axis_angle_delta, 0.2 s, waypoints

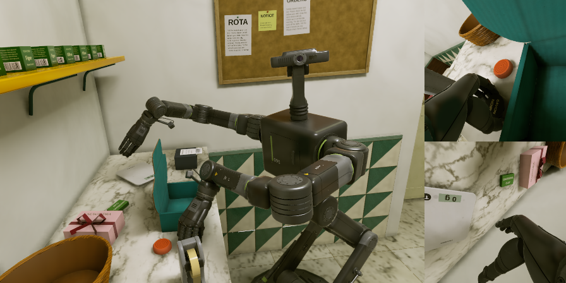R 534 -519 191, 30 -80 -52, 60 58 -55, 96, tips 15 -12 123, 21 106 124, 4 106 125, -13 107 122, -28 104 102. L 501 19 16, -1 1 -100, -96 -30 0, 48, tips 15 -12 125, 21 -75 126, 4 -75 126, -12 -73 122, -28 -71 109. Base. Camera 773 713 608, -44 -83 -34, -87 49 -7

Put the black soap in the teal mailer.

right position: 0.0 0.0 0.0; thumb: 0.0 0.0 0.0; index: 0.0 0.0 0.0; ring: 0.0 0.0 0.0
left position: 0.0 0.0 0.0; gripper: 3.1; thumb: 0.1 -1.6 -0.2; index: 0.0 0.4 -0.1; middle: 0.0 0.0 -0.1; ring: 0.0 0.2 0.0; little: 0.0 -0.2 0.0
